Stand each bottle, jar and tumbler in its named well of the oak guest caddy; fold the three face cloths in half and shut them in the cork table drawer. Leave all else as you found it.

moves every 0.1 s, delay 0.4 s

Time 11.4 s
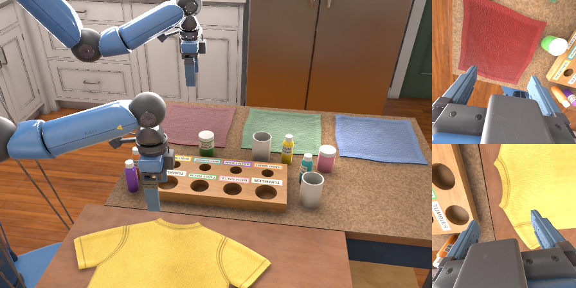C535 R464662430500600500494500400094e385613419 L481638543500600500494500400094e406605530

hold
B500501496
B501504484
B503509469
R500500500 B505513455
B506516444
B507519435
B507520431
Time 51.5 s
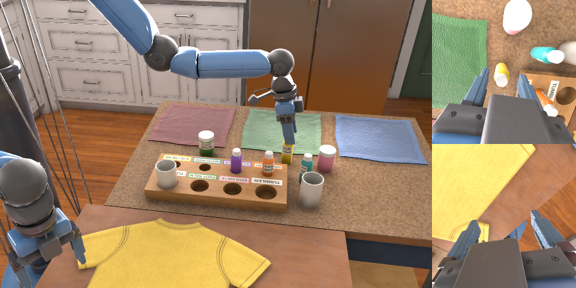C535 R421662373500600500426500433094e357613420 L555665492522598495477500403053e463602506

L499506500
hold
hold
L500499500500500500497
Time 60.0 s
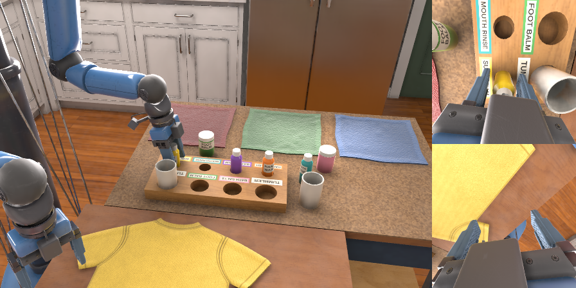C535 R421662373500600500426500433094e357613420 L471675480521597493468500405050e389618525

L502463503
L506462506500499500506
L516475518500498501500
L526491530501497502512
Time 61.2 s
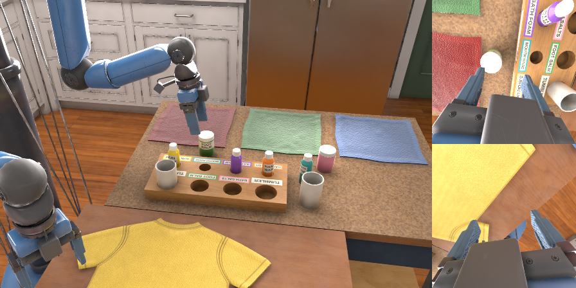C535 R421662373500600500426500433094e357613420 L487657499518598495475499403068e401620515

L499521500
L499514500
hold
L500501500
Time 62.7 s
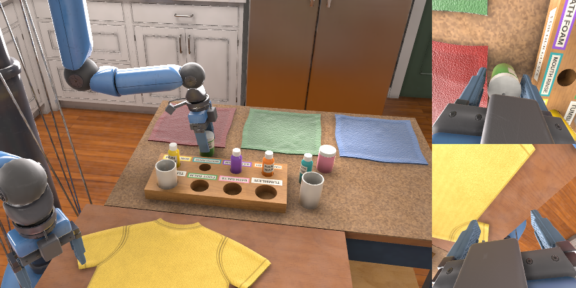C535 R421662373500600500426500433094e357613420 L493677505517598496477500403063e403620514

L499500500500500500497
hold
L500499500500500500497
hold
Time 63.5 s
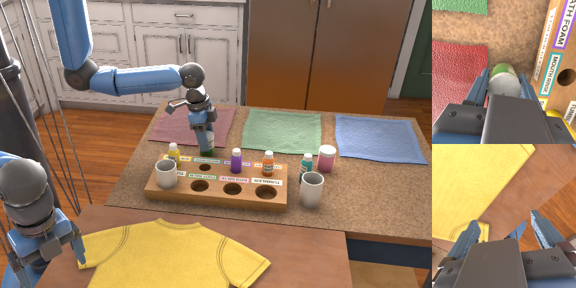C535 R421662373500600500426500433094e357613420 L493677505517598496477500403051e403620514

L500500500500500500497
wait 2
L500494500
L500486500
L500479500
L499474498
L499473487500501500500
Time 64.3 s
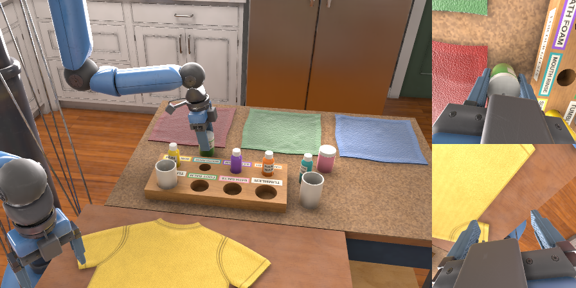C535 R421662373500600500426500433094e357613420 L493677505517598496477500403047e403620514

L498477475500502500500
L497487465500503500500
L497496458500504500500
L497499455500504501500
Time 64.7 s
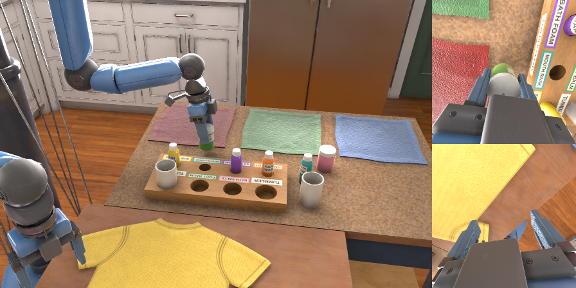C535 R421662373500600500426500433094e357613420 L493669505517598496477500403047e403620514

L496500455500503501500
L496500455500504500500
L496500455499504500500
L497500459499504500500
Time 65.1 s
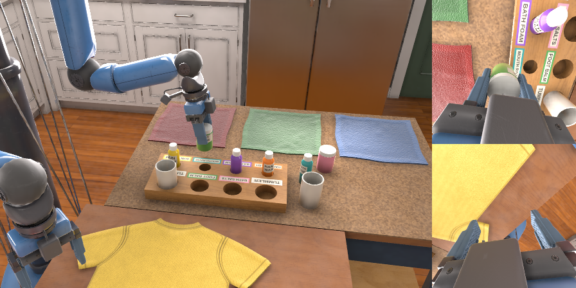C535 R421662373500600500426500433094e357613420 L492663490517598496473500404047e406620514

L497501464500504500500
L498504470
L498508478499501500500
L499510488
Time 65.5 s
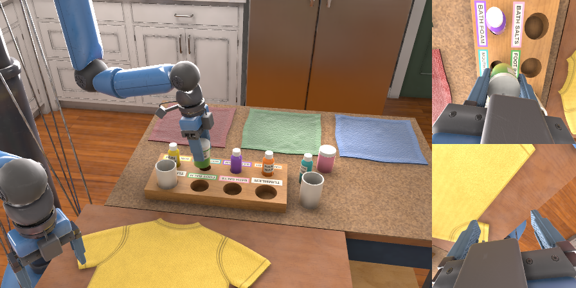C535 R421662373500600500426500433094e357613420 L490663470517598495468501405047e412620512

L499509496
L499505499
hold
hold
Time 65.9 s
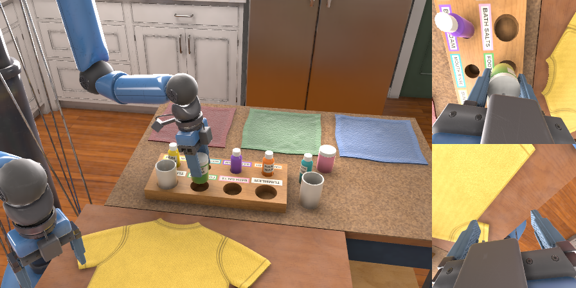C535 R421662373500600500426500433094e357613420 L489665457517598495464501407047e416620508

hold
L501500500
L501502500
L500504500
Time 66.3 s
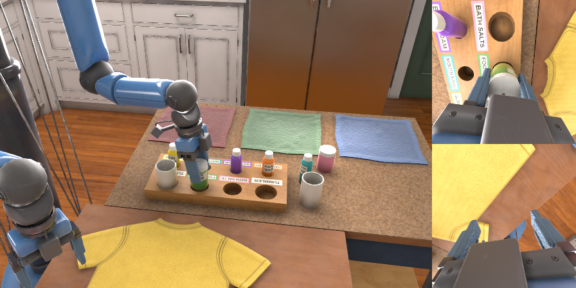C535 R421662373500600500426500433094e357613420 L489668456516598494464500407047e416620508

L500505501
L500505501
L499504500
L499504500
L500505500
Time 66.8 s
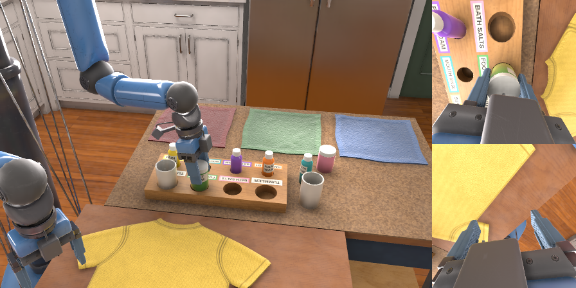C535 R421662373500600500426500433094e357613420 L489669456516598494464500407047e416620508

L500505500
L500504500
L500504500
L500504500
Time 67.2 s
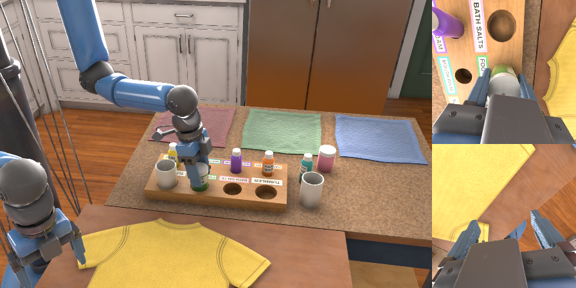C535 R421662373500600500426500433094e357613420 L489671456516598494464500407047e416620508

L500504500
L499505501
L499504501
hold
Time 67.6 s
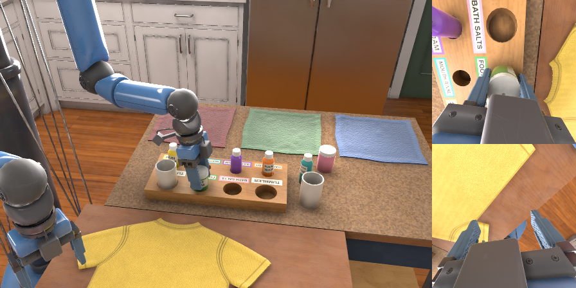C535 R421662373500600500426500433094e357613420 L489674456516598494464500407047e416620508

hold
L500500500
hold
hold
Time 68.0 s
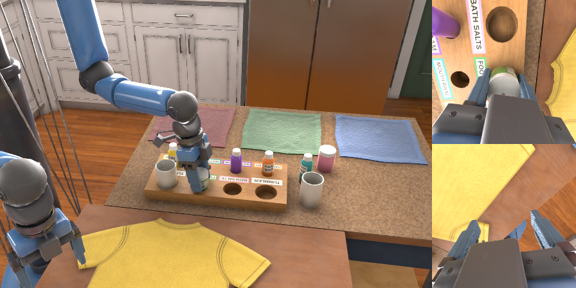C535 R421662373500600500426500433094e357613420 L489675456517598494464500407047e416620508

hold
L500500500500500500518
hold
hold
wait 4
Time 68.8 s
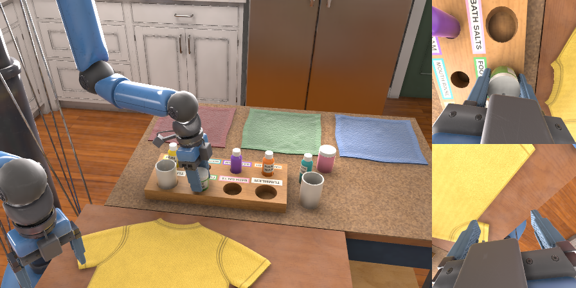C535 R421662373500600500426500433094e357613420 L489675456516598494464500407047e416620508

hold
R499498500 L500493500
R498496500499500499500 L500486500
R498494500498500498500 L499477500
R498493501497500498500 L500470500
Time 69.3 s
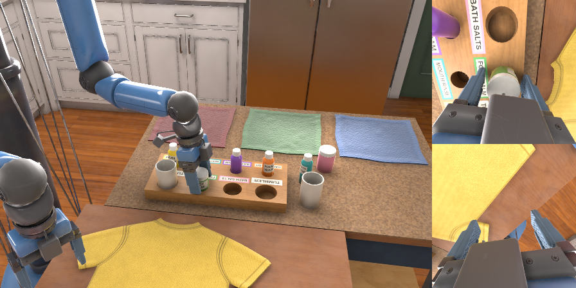C535 R421662373500600500426500433094e357613420 L489675456516598494464500407065e416620508

R497491501497500498500 L506463502
R496491501497500497500 L513462504
R496490500497500497500 L527471508500498498500
R497488500497500497500 L541482512499496495500
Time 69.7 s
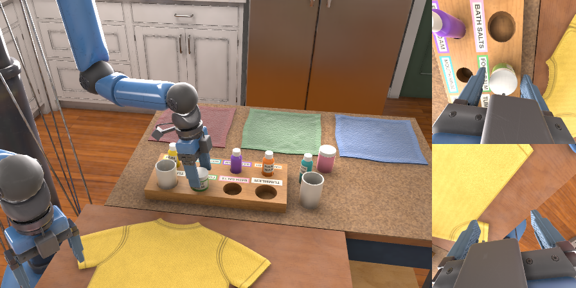C535 R420660373502600498426500433094e356613421 L489668456516598494464500407065e416620508

R496487500496500497500 L547489514498496495500
R496486500495500496500 L548492514498496495500
R495485501495500496500 L548493514499496495500
R494483501495500496500 L548494514499497495500
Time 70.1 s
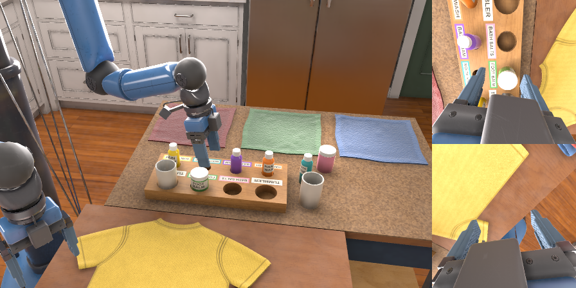C535 R418655373506600493426500433094e353615423 L498654458519598494466500406065e421619505

R494482501495500495500 L547495514499497495500
R494483501495500495500 L547497514499498495500
R494484500495500496500 L548498514499498496500
R495484500495500496500 L548499514499498497500
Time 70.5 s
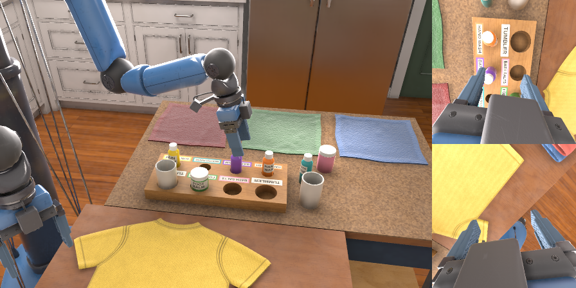C535 R417649373512598486426500433094e349617426 L519651465526596492471500404065e432616502

R496485501496500496500 L548499514499498497500
R496487501496500496500 L547500513499498496500
R496488500496500497500 L547499513500499496500
R496489500497500497500 L547499513500499497500
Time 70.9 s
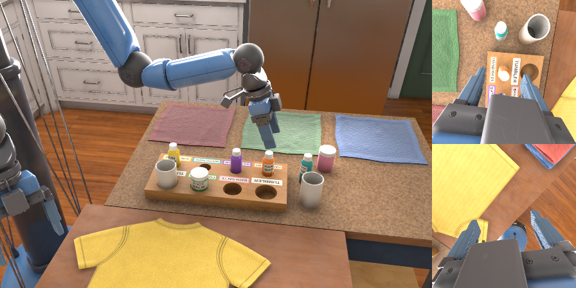C535 R414641373519596479426500433094e345618429 L540649471532594492475500403065e445611501

R497491501497500497500 L545499513499498497500
R497492501 L542500511499498497503
R497493500498500499500 L536500510499499497500
R498494500498500498500 L528499507
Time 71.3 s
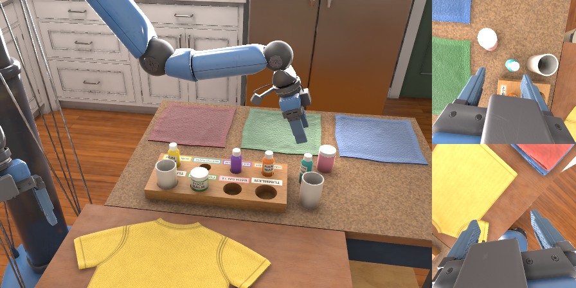C535 R412636374524593473426500433094e342619431 L559649476536593492477500403065e460603500

R498496500 L520499505500499498500
R498497500499500499500 L513499503
R499498500 L506500501
hold
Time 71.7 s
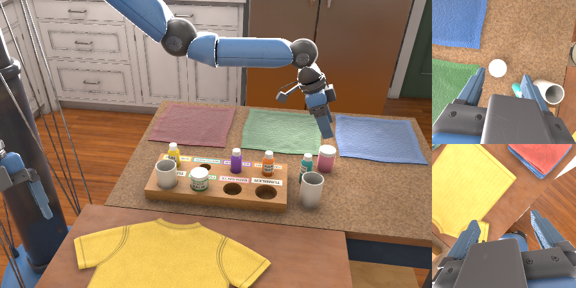C535 R411632374527591470426500433094e340619433 L579649482540591491479500402068e476589501

hold
hold
R500501500 L499502500
R500506500e501507500 L499507500e500508500
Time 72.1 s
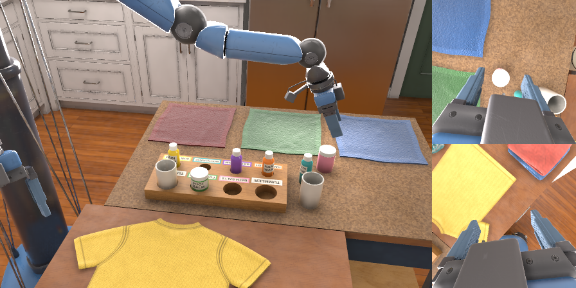C535 R411631374528591469426500433094e339619433 L584649483541591492480500402068e482581501

R500514500e501515500 L500514500e500516500
R500521500e500521500 L500520500e501520500
R500525500e498521501 L501525500e502519500
R500525500e498521501 L500525500e501519500
R500522500e499520501 L500522500e501519500
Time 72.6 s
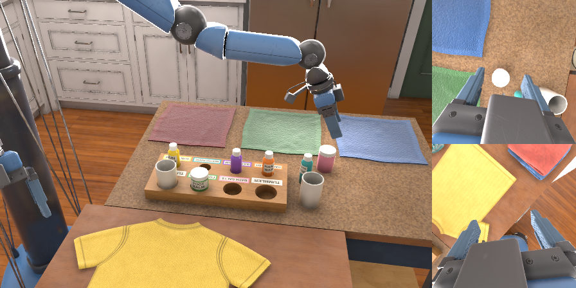C535 R411632374528591469426500433094e339620433 L584651483541591492480500402068e482582501

R499519500e500520500 L500519500e500520500
R499520500e500520500 L500519500e500521500
R500520500e501521500 L499519500e500521500
R500519500e501520500 L500519500e500521500
